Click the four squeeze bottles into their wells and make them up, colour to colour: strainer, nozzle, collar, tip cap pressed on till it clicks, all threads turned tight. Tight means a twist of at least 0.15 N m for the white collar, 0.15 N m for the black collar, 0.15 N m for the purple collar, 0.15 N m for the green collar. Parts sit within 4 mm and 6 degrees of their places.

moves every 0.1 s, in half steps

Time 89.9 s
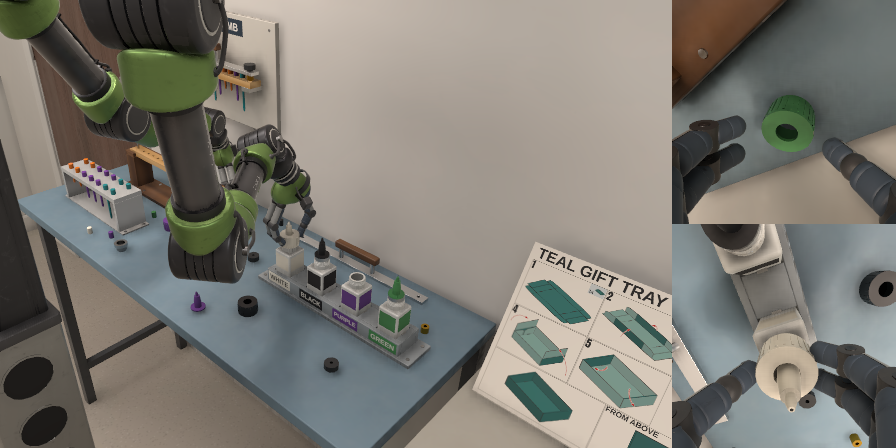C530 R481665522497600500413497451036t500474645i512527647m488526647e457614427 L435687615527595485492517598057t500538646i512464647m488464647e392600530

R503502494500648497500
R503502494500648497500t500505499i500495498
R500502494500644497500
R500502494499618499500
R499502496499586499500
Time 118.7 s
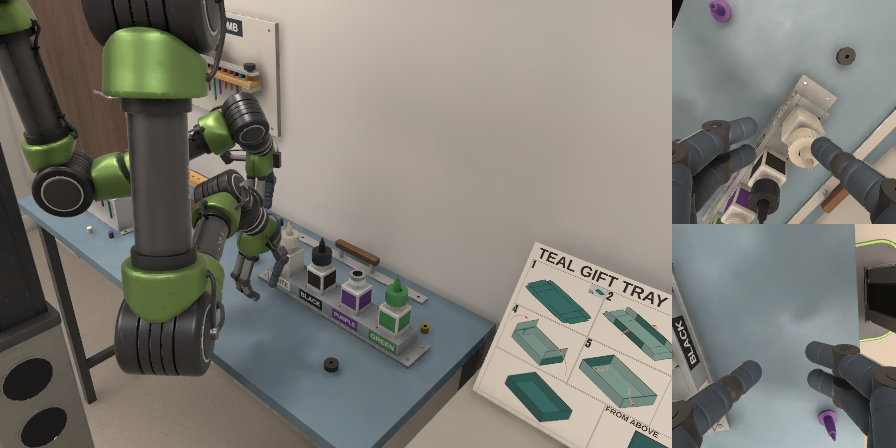C530 R467668478501600499429500430033t500475646i512524647m488525647e454612378 L464646519500600498526501596040t500529645i512472647m488472647e382616483

R367536571500456503500 L368494570503536500500
R368536570501458501500 L374496567503532500500
R368534570501462501500 L382498561503526500500
R371536567501466501500 L410510547503518500500
R381536563500472503500 L440520531
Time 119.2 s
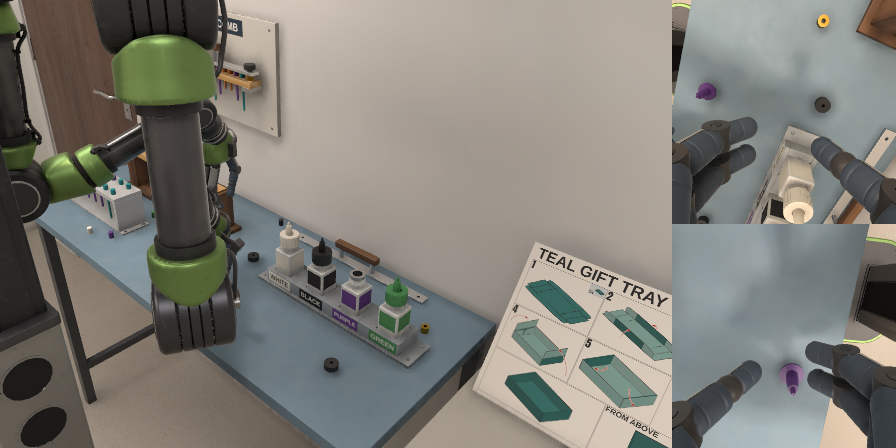C530 R444675490501600500448500415033t500475646i512524647m488525647e458615392 L443646530501600499543500590040t500529645i512472647m488472647e363616475

R409540548500480503500 L469520515501506501500
R438538532500486503500 L486512506
R468530516
hold
hold
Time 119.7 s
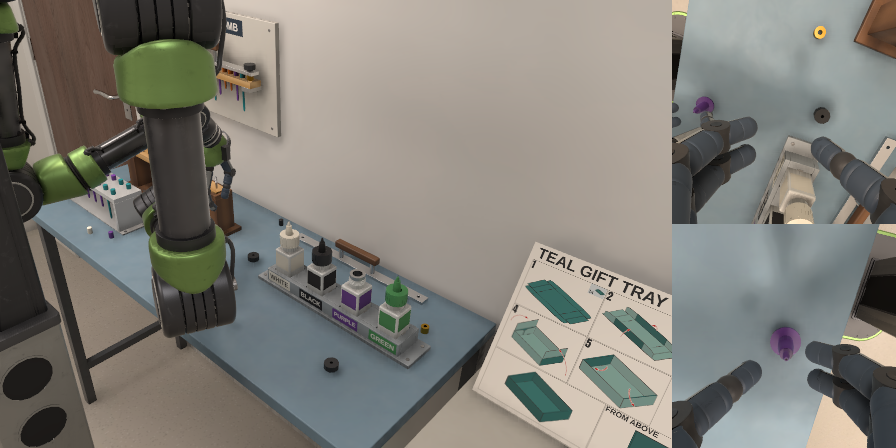C530 R431681497500600499457499410033t500475646i512524647m488525647e456616402 L439649533500600500546500589040t500529645i512472647m488472647e360615473

hold
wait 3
R501500499 L500500497
L501500496
hold
hold
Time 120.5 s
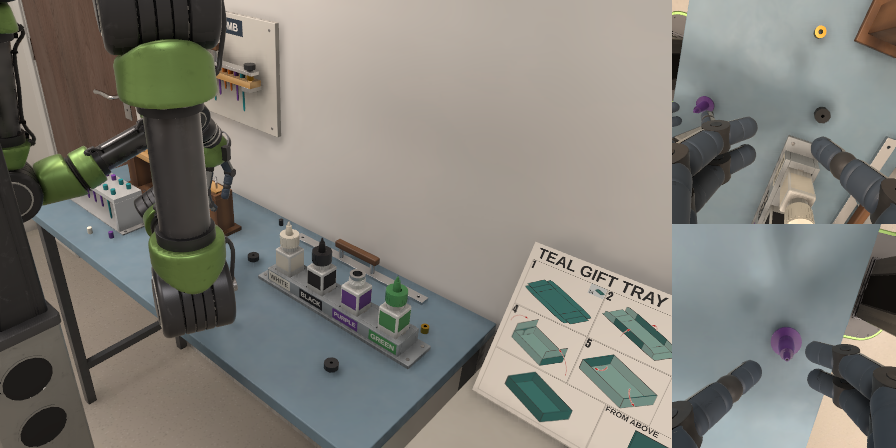C530 R431682497500600500457499410033t500475646i512524647m488525647e456616402 L439649532500600500546500589040t500529645i512472647m488472647e360615473

hold
hold
R500512497t500505500i500494500m500495500 L490496510500496500500t500508500i500492500m500492500
R500528497 L478496523500494500500t500509500
R500544497t500505500m500494500 L458512546500486500500i500492500
R499552499t500505500i500494500m500494500 L443534564500478500500i500496500
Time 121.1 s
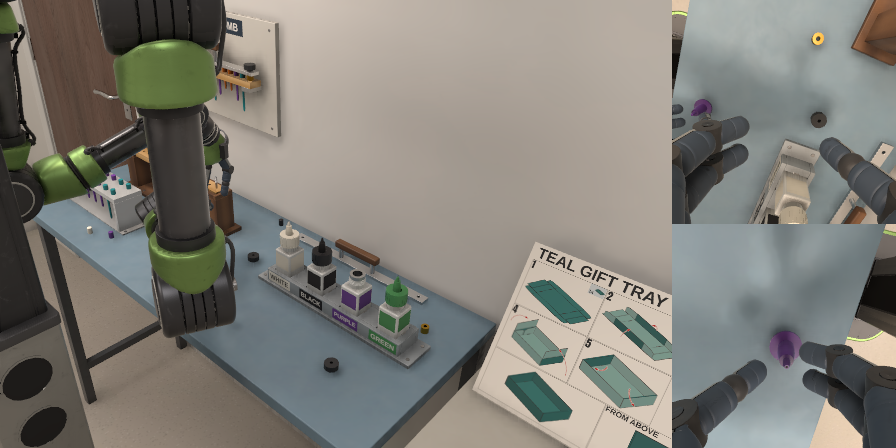C530 R432685497500600499457499410024t500479646i512519647m488520647e456616402 L437649535500600500543500590054t500536645i512465647m488465647e361615472

R499548499t500505500i500494500m500494500 L428554580500468500500
R499538499t500505500i500494500m500494500 L419566592500460500500
R499524499t500505500i500494500m500494500 L415572596501454501500
Rt500505500i500494500m500494500 L412574599503450500500
Rt500505500i500494500m500494500 L412574599503446500500
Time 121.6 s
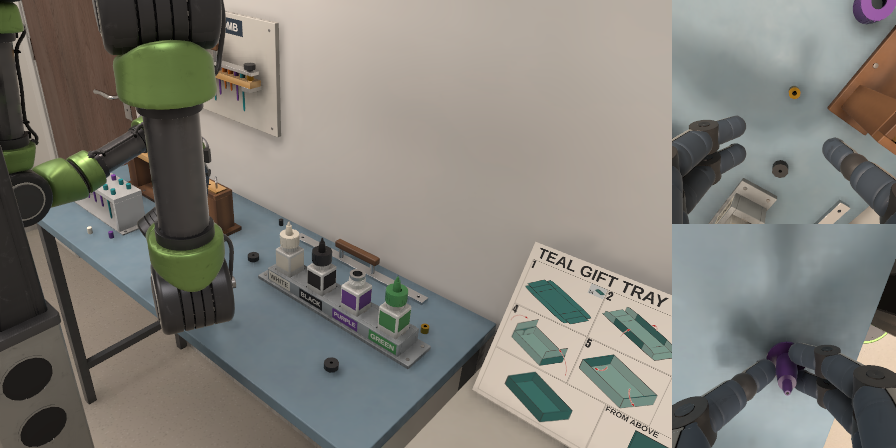C530 R431692497500600499457499410011t500485646i512512647m488513647e455616403 L423660551500600499522501598057t500538645i512464647m488464647e364615470

Rt500501500i500499500m500497500 L412574599501446501500
Rt500503498i500497498m500497498 L412574599501448501500
R503496497t500506497i500495497m500496497 L412574599501450501500
R508480497500502500500 L414574597501456501500
R520458497500506500500m500495498 L419572592501462501500
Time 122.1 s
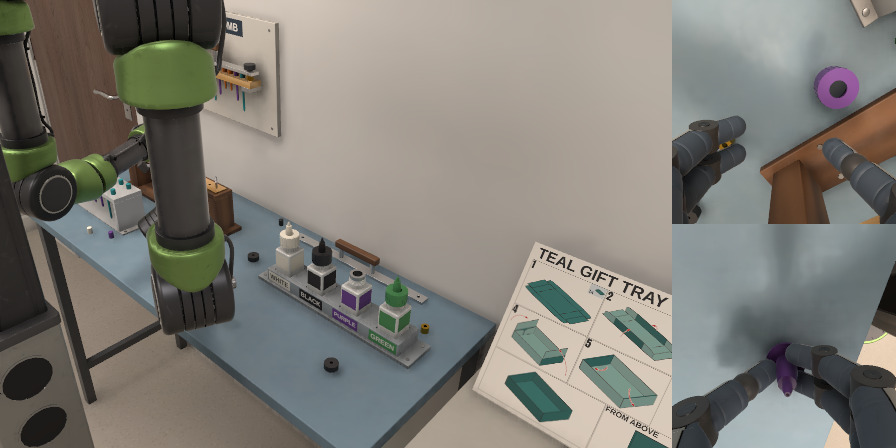C530 R432692497500600499457499410007t500487645i512510647m488511646e456616403 L406675571501600499487501599057t500538645i512464647m488464647e372616477

R547440495500510500500 L437566570501472501500
R575432492501514499500 L457558547501480501500
R604436487501520499500 L478538523
R621442484501524499500 L492520509
R630448484500528500500
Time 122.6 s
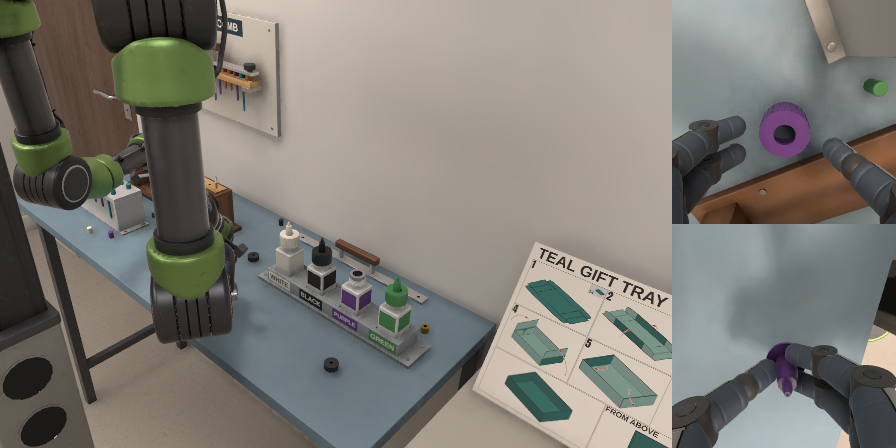C530 R446680496500600500448500415006t500487645i512510646m488511646e456616397 L396687583500600499470501595057t500538645i512464647m488464647e375616485

R633450484500530500500 L499500499
R634452485499532499500
R636452484499534499500
R634452485500534497500
R634452485500534497500
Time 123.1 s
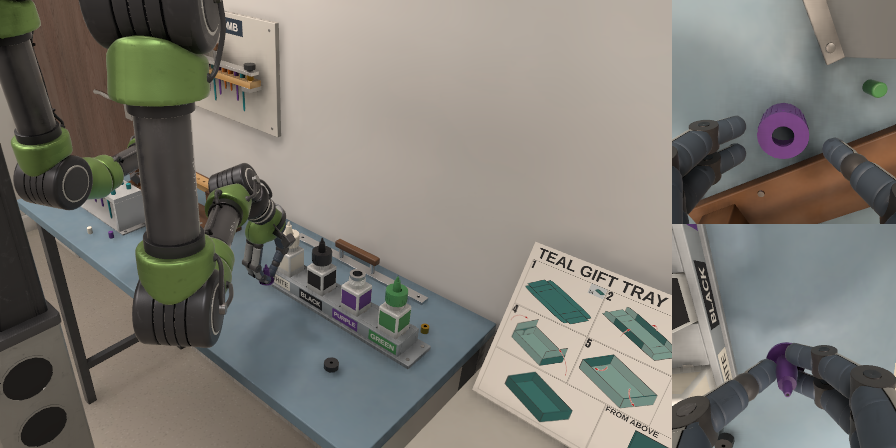C530 R470671493499600500432499426006t500487645i512510646m488511646e453616394 L396687583500600499470501595057t500538645i512464647m488464647e375616486

R634452485500534497500
R636452484500534497500
R637452485500532497500
R634452485500528500500
R630456487500524500500
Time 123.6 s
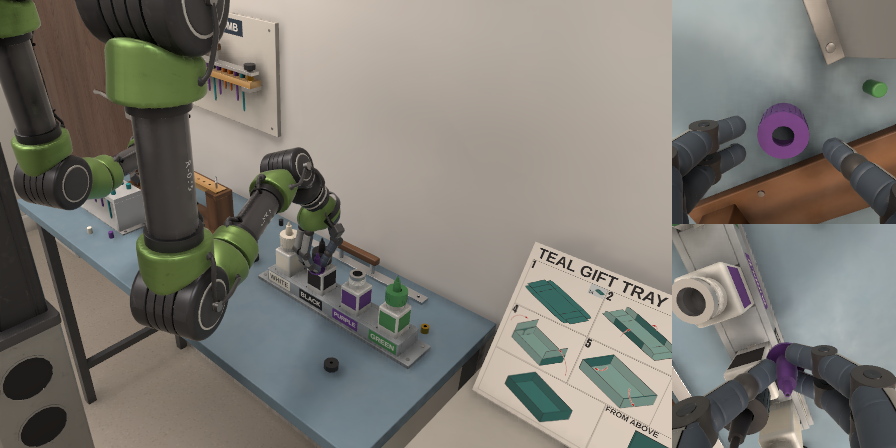C530 R500661491499600500416499445006t500487645i512510646m488511646e453616401 L396687583500600499470501595057t500538645i512464647m488464647e375616485

R620464485499520499500
R593482490500514497500
R564500492500510497500
R534508494
hold
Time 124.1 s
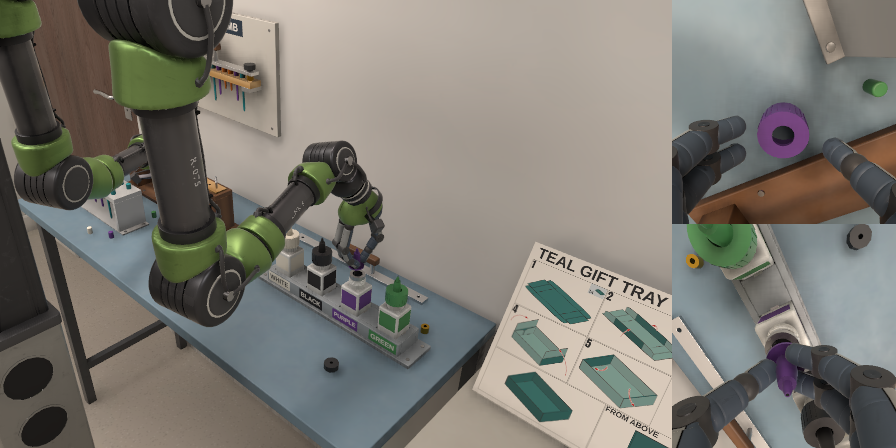C530 R517658489500600500411500454006t500487645i512510646m488511646e456616409 L396687583500600499470501595057t500538645i512464647m488464647e375616485

hold
hold
R499500499
hold
R499502499
R499506499499500501500
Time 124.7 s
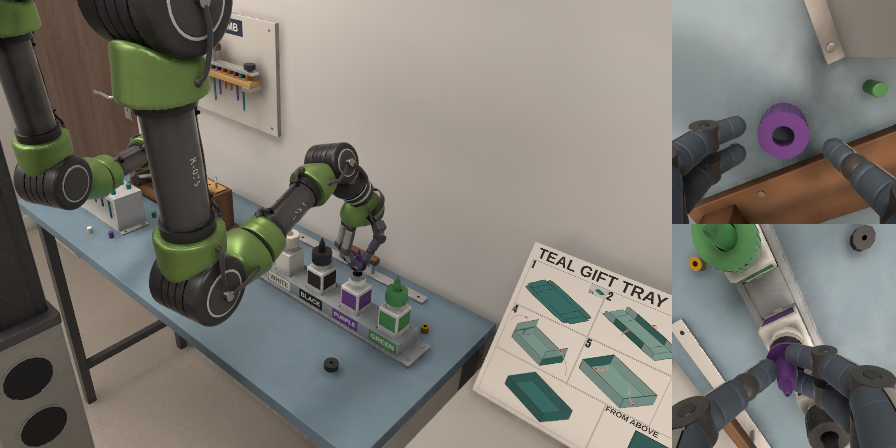C530 R518659489500600500411500454006t500487645i512510646m488511646e456616409 L396687583500600499470501595057t500538645i512464647m488464647e375616485

R497512497
R497516497
R499516499
R499516499
R499512499
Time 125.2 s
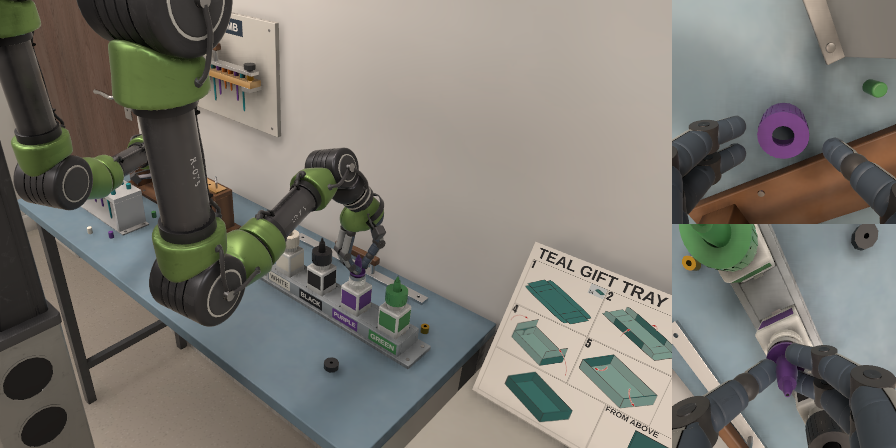C530 R518662489499600499411499454006t500487645i512510646m488511646e456616409 L396687583500600499470501595057t500538645i512464647m488464647e375616485

hold
hold
hold
Rt500504499i500497499m500497499 L500514500t500496500i500504500m500505500
R499500499500498500500t500501500i500499500m500499500 L500528500t500495500i500505500
Rt500499500i500501500m500501500 L500536500t500495500i500505500m500505500
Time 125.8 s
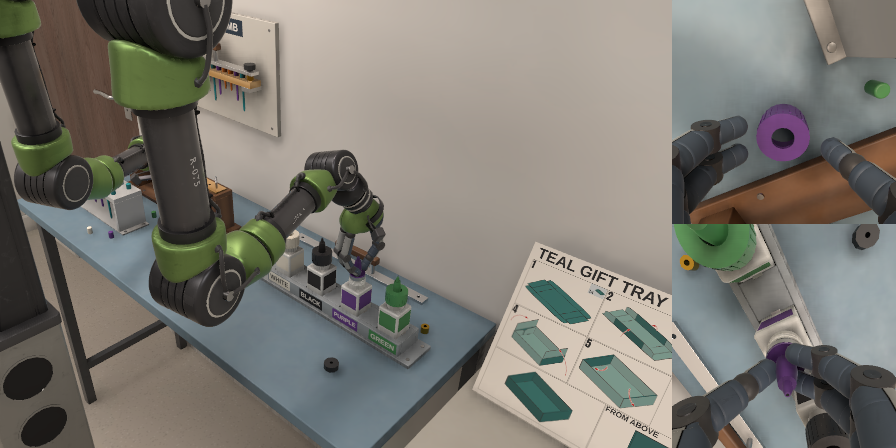C530 R518662489499600499411499454007t500487645i512510647m488511646e456616409 L396688583500600499470501595054t500536645i512465647m488466647e375616486

Rt500498500i500502500m500502500 L500532500t500495500i500505500m500506500
R500500497t500497500i500504500m500504500 Lt500495500i500505500m500506500
R500496497t500496500i500505500m500505500 L500510497t500495500i500505500m500506500
R500476497t500488500i500515500m500514500 Lt500495500i500505500m500506500
R501456493500502500500t500487500i500515500m500514500 L500496494t500495500i500505500m500506500
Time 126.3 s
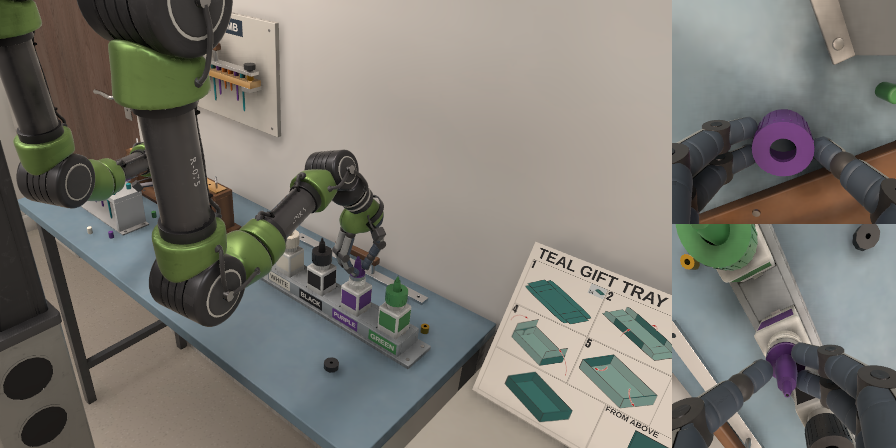C530 R518662489499600499412499453018t500481645i512516647m488517647e456616409 L396693583500600499470501595039t500529645i512473647m488474647e375616487

R510442479500506500500 L504472493t500501500i500505500m500501500
R521442459500512500500i500506500 L514446486t500497499i500502499m500503499
R536450429500522500500 L538420470t500494498i500503499m500505498
R549460403500530500500 L561410448t500492498
R559468385500538500500 L584414431500498500500i500503499
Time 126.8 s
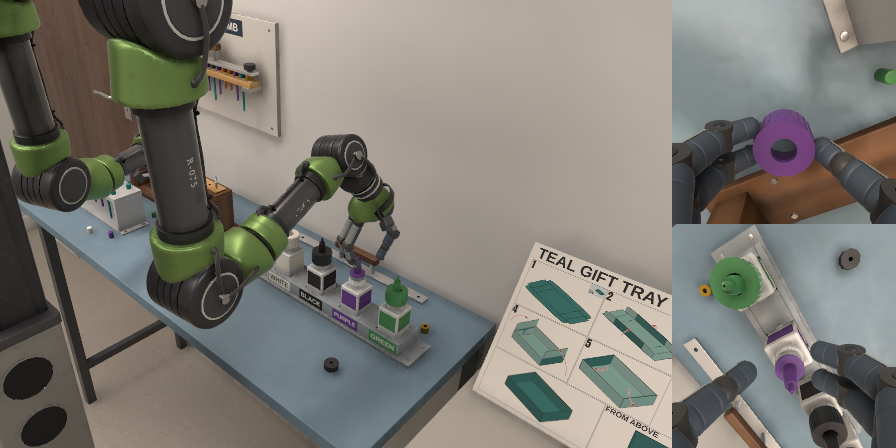C530 R522652480499600499408499462040t500471645i512528647m488528647e455616407 L401683580500600500470500595037t500528645i512474647m488475647e374616483

R563476377500542500500 L598424419i500504499
R565482373500546500500 L608436415t500494499m500505499
R566484375499546499500 L610444412500498500500
R565484376500546497500 L613450412
R563484377499544499500 L613452409499496499500
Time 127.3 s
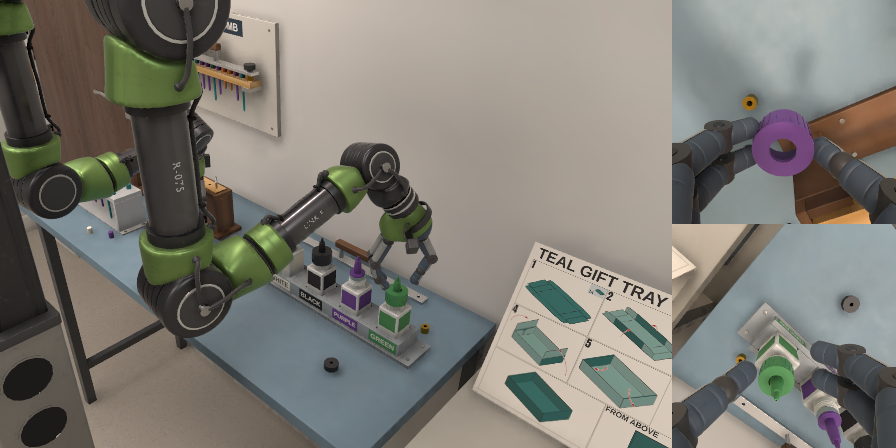C530 R535648456499600500400499491040t500471645i512528647m488528647e452616404 L421670564500600501469499595036t500528645i512474647m488475647e372616480

R560486380499540499500 L613454409
R555492389499532499500 L615452408499496499500
R541504415499522499500 L615454408
R527516443499514499500 L615452408
R512516470 L613452409499498499500
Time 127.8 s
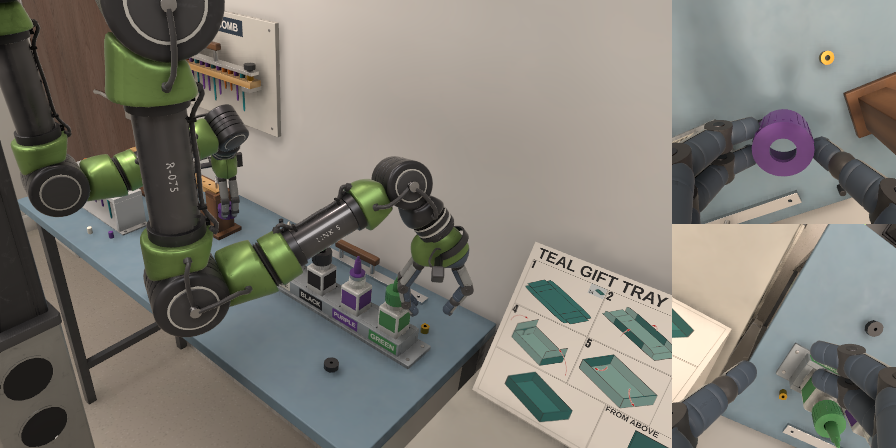C530 R546647436499600501401499512040t500471645i512528647m488528647e453616405 L444661546500600501467499594036t500528645i512474647m488475647e377616483

L613452409499496499500
R500504494 L615452411
R499500499 L615452411
L613452409497496500500
L613452409
